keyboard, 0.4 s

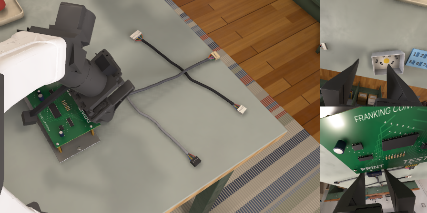R -85 628 383, 42 87 27, -55 0 84, 51. L -165 546 782, 1 100 -6, -55 6 83, 75. Camera 657, 5 85 53, 100 -6 0

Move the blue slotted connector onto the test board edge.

R> a1 f2 w2 x7
